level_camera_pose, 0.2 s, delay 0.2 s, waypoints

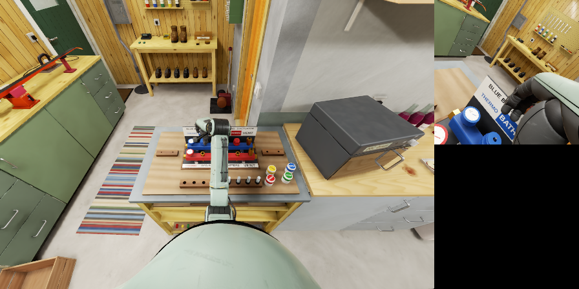R -81 626 605, -11 98 18, -38 -21 90, 64, tips 19 14 149, 30 98 150, 8 97 150, -13 48 80. Base. Head 7 49. Camera 1680, 0 75 66, 100 0 0
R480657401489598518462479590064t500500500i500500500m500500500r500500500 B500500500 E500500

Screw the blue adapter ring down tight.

R480660405484596524450471581050t500510500i500495500m500495500
